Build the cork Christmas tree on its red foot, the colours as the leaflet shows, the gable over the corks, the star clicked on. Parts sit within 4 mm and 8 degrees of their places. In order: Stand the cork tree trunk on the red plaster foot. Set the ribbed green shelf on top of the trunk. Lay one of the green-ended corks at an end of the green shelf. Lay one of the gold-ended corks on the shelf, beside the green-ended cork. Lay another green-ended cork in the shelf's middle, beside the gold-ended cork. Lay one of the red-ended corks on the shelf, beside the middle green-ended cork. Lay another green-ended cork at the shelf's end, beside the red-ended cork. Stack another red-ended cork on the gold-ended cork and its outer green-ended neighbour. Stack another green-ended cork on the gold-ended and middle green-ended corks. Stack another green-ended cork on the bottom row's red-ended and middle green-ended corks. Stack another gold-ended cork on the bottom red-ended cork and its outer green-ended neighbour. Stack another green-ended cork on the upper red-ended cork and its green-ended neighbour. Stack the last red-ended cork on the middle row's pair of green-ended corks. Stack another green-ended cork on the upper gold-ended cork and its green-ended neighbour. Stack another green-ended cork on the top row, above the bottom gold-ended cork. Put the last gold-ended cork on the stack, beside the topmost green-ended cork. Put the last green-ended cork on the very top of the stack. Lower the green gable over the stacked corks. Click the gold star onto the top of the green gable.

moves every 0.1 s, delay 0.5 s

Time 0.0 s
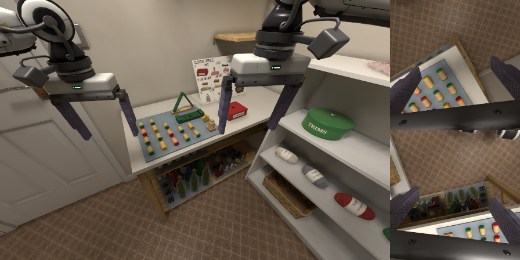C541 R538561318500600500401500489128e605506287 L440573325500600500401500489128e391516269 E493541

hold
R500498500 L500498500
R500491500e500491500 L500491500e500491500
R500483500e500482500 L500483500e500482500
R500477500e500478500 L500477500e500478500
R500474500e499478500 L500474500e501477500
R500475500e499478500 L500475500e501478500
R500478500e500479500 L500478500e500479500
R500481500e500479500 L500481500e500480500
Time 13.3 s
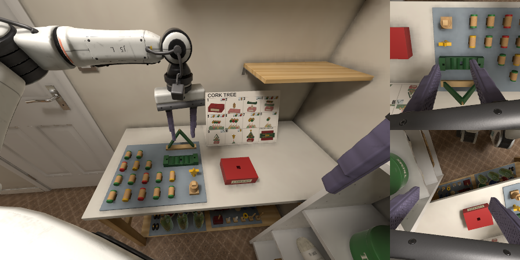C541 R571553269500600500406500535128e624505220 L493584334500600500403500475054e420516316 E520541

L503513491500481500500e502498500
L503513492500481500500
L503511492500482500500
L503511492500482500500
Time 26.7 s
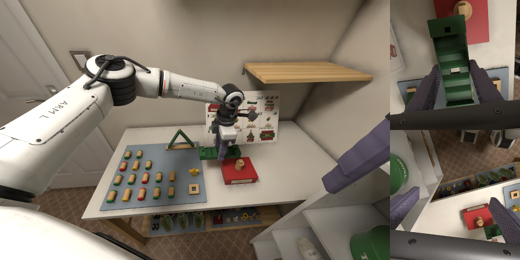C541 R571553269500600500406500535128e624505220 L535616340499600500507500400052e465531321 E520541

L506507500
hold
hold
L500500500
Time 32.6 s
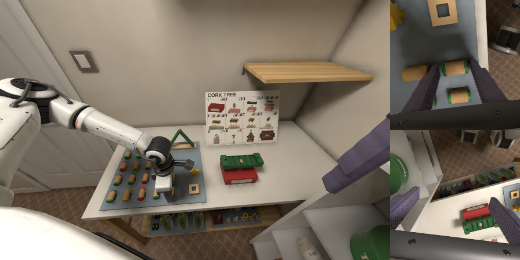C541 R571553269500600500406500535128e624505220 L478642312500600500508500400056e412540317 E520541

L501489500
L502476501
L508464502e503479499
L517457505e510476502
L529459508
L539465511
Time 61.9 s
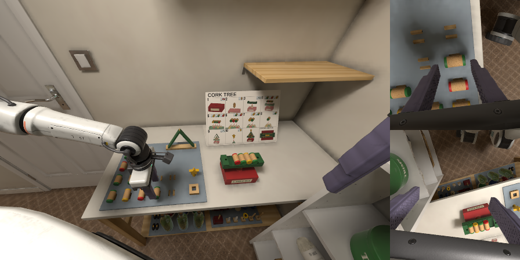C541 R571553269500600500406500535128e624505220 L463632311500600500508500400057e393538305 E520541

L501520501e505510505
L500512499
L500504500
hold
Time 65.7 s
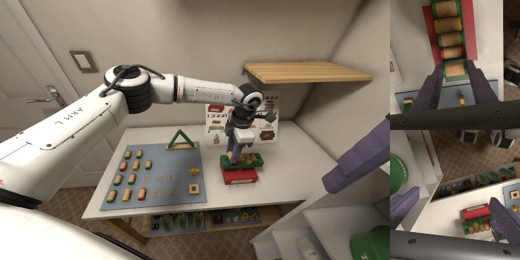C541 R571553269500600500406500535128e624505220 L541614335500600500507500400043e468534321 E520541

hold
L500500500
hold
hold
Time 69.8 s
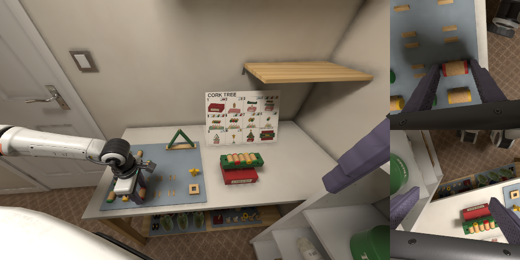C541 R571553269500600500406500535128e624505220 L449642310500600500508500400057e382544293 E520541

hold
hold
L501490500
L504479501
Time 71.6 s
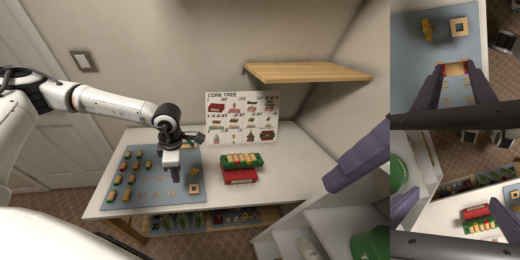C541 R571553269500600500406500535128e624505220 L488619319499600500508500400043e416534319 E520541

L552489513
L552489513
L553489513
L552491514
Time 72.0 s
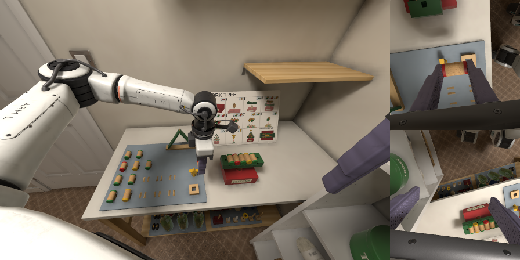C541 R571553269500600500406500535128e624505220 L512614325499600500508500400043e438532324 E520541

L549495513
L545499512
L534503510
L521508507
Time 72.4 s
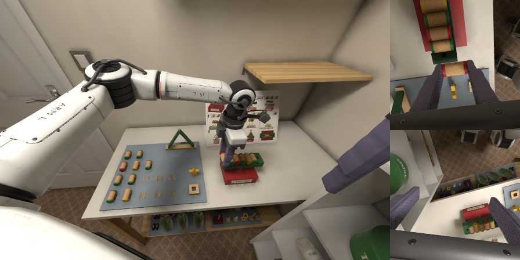C541 R571553269500600500406500535128e624505220 L538608331499600499508499400043e467533321 E520541

L510508505
hold
hold
hold
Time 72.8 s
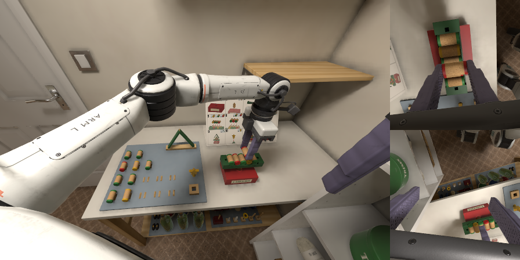C541 R571553269500600500406500535128e624505220 L556606335499600499508499400043e485535313 E520541

L500505501500501500500
L501510500
L500512500
L500509500500500500511
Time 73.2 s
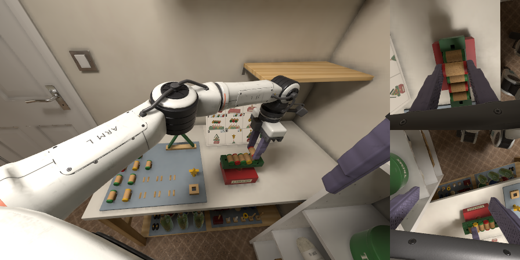C541 R571553269500600500406500535128e624505220 L562609337500600500508500400043e493538308 E520541

L500506500
hold
hold
hold
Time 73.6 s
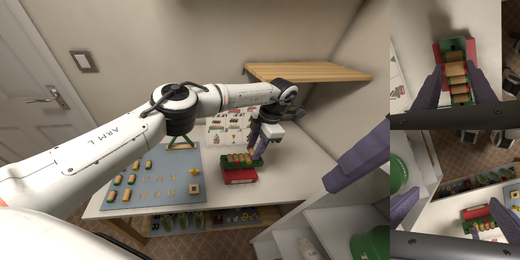C541 R571553269500600500406500535128e624505220 L562612337500600500507500400043e494540307 E520541

hold
L499489501
L496480501
L481479501
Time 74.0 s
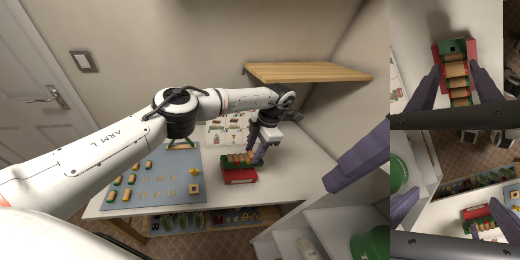C541 R571553269500600500406500535128e624505220 L562614337500600500507500400054e494541307 E520541

L464484502500500500503
L451493504e445485529
L446502503e443490524
L445508503
L446512503
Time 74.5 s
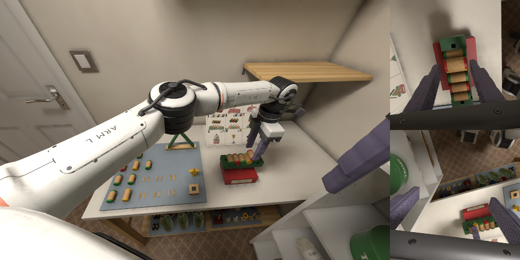C541 R571553269500600500406500535128e624505220 L561608337500600500507500400054e492538308 E520541

L446513503
L446513503
L446513503
L446514503
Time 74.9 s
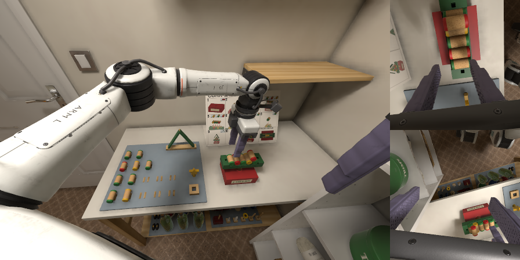C541 R571553269500600500406500535128e624505220 L540606339500600501507501400056e470532320 E520541

L447514503
L447513503e455502491
L447513503
L448513503
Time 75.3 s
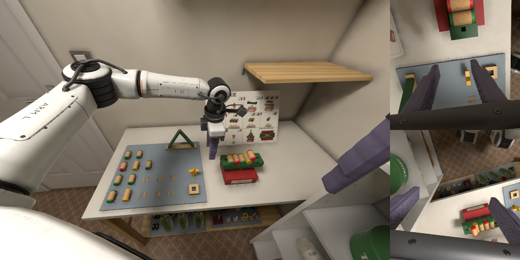C541 R571553269500600500406500535128e624505220 L517612340501600501507501400057e446533324 E520541

L447513503
L447513504
L447514503
L448514503
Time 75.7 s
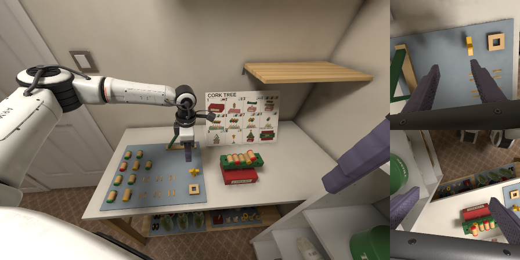C541 R571553269500600500406500535128e624505220 L493618342500600500507500400057e425535322 E520541

L450514504
L455515503
L467514502
L479511501
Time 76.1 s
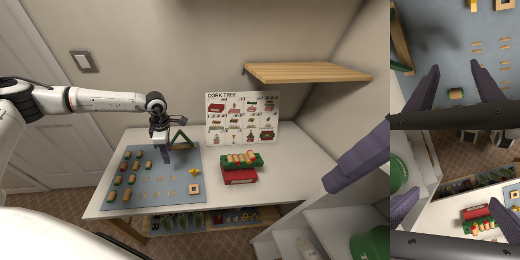C541 R571553269500600500406500535128e624505220 L467624343500600500507500400057e401539311 E520541

L490507500
hold
hold
hold
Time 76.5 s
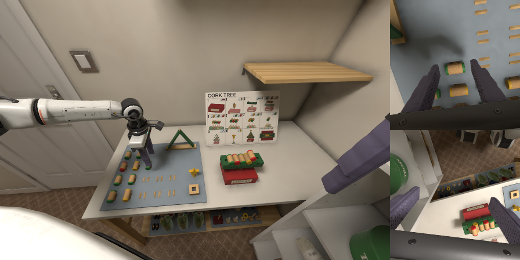C541 R571553269500600500406500535128e624505220 L450630345500600500507500400057e391541304 E520541

hold
L501510501e503499504
L501520501
L500524500
L500521499
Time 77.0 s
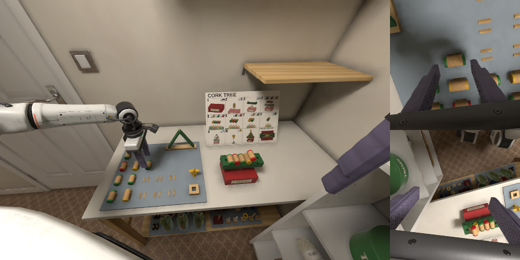C541 R571553269500600500406500535128e624505220 L446632345500600500507500400057e389542301 E520541

L500512500
L500504500
hold
L499500500500499500474
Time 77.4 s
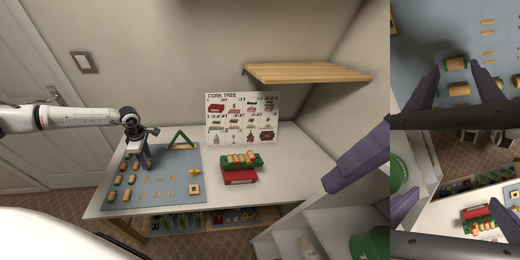C541 R571554269500600500406500535128e624505220 L446638345500600500507500400057e390543302 E520541

hold
L500500500
hold
hold
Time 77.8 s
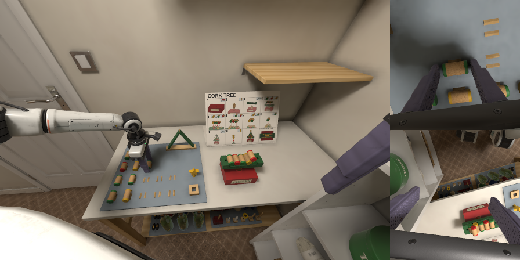C541 R571554269500600500406500535128e624505220 L446643345500600500507500400057e391545303 E520541

hold
hold
hold
L501491500
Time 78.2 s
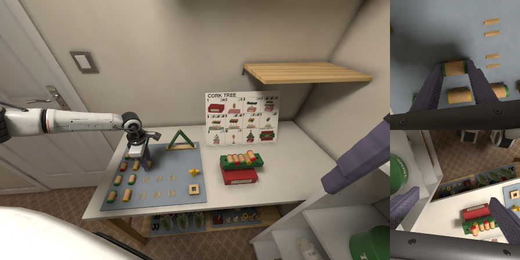C541 R571554269500600500406500535128e624505220 L446643345500600500508500400043e391545303 E520541

L505481500
L518474499
L531472497
L541475497e523490519
L547479497e528488522
L549482496
L550485496
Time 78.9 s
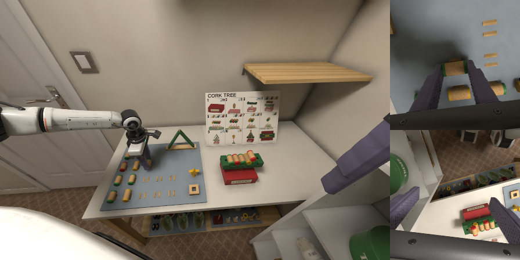C541 R571554269500600500406500535128e624505220 L448637345500600500508500400043e392543304 E520541

L550486497
L550487496
L551487496
L551487496
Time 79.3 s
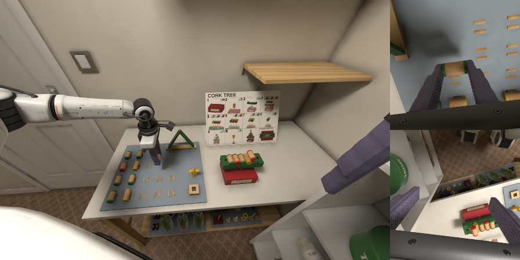C541 R571554269500600500406500535128e624505220 L463628344500600500508500400043e400539310 E520541

L551487497e543492510
L551487497
L550487496
L550488496
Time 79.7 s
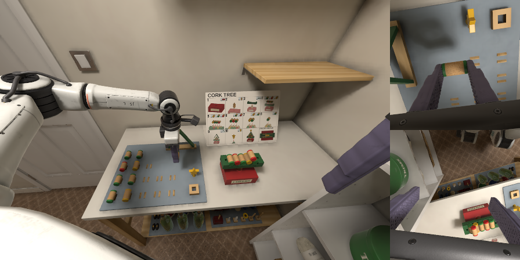C541 R571553269500600500406500535128e624505220 L488620342499600500508500400043e421536321 E520541

L550488497
L550488497
L551488496
L551490496
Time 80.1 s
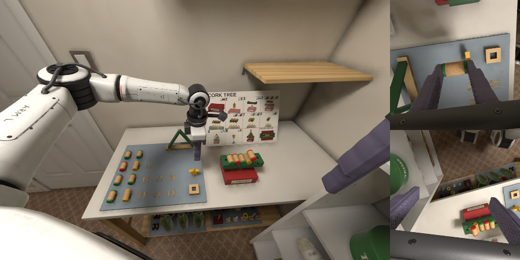C541 R571553269500600500406500535128e624505220 L508615340499600500508500400043e436534324 E520541

L549494497
L544498497
L532503498
L519507499
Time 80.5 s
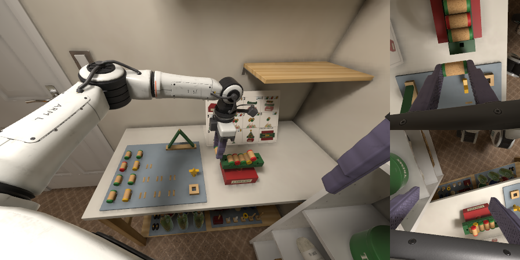C541 R571553269500600500406500535128e624505220 L533609338499600499508499400043e463533322 E520541

L508506501
hold
hold
hold
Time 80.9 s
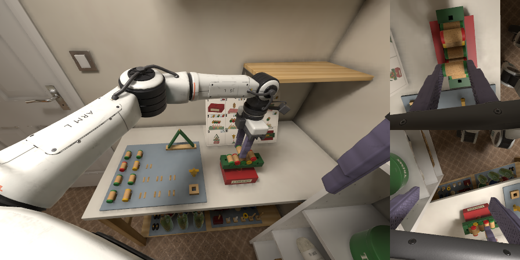C541 R571553269500600500406500535128e624505220 L553607336499600499508499400043e483535315 E520541

L500505500
L500510500
L500512500
L500510500500501500511
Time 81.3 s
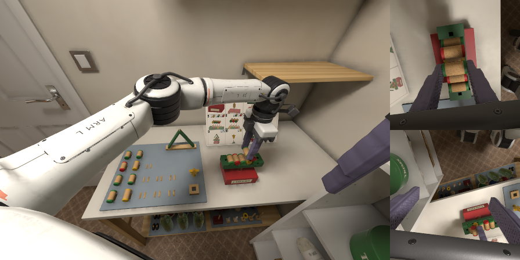C541 R571553269500600500406500535128e624505220 L556609336500600500508500400043e485536313 E520541

L500506500
hold
hold
hold
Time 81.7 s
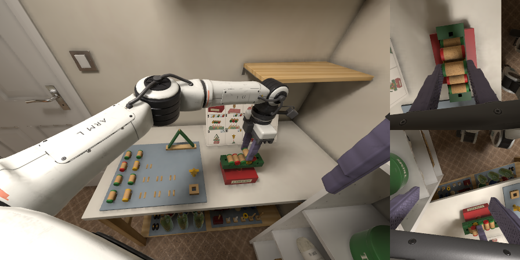C541 R571553269500600500406500535128e624505220 L556611336500600500508500400043e485537314 E520541

hold
L500491500
L497481500
L483478499
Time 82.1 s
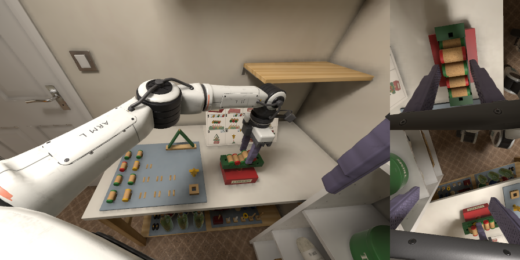C541 R571553269500600500406500535128e624505220 L556614336500600500507500400054e485539314 E520541

L466482497500499500503
L454492497
L449501496e446490516
L447507495
L447509495
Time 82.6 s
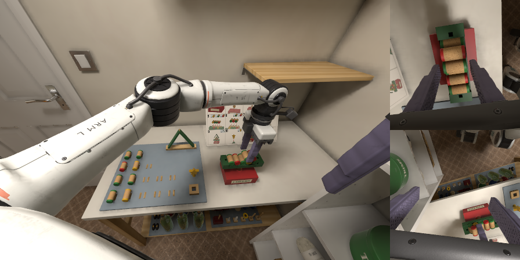C541 R571553269500600500406500535128e624505220 L555609336500600500507500400054e481535315 E520541

L447512495
L448513496
L447513495
L447512495
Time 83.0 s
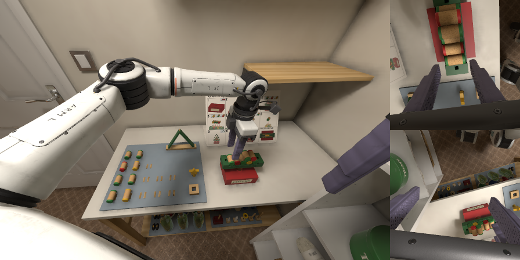C541 R571553269500600500406500535128e624505220 L538606335501600501507501400057e464531322 E520541

L448512495
L449512495
L449512496e455503484
L448512496
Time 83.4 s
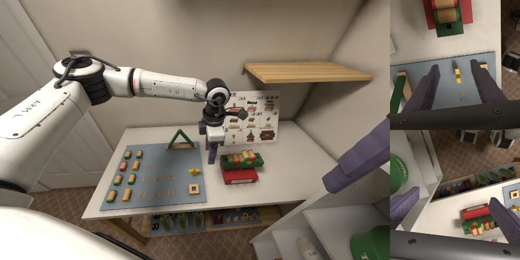C541 R571553269500600500406500535128e624505220 L512611333501600501507501400057e435532323 E520541

L448512495
L448512495500500501500
L449512496
L449512496
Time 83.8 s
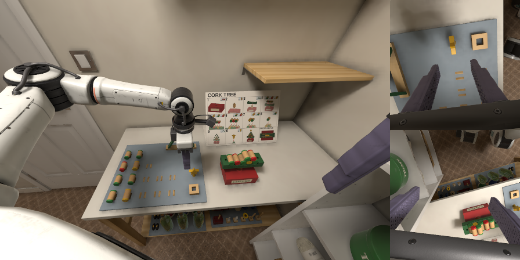C541 R571553269500600500406500535128e624505220 L489616331501600500507500400057e414534318 E520541

L449512495
L450513496
L452514496
L457514496
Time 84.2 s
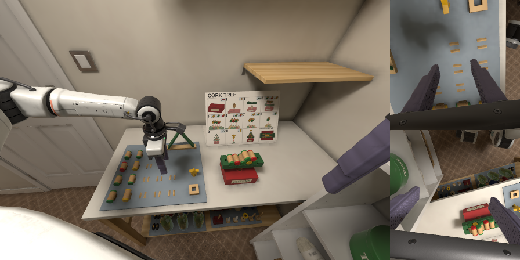C541 R571553269500600500406500535128e624505220 L470621329501600501507501400057e398537309 E520541

L468513497
L480511499
L491506500
hold
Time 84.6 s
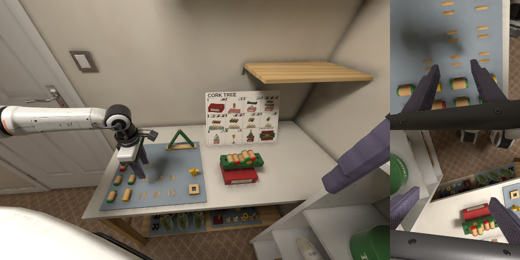C541 R571553269500600500406500535128e624505220 L447626328500600501507501400057e382541293 E520541

hold
L499510500
L499521500
L499524499
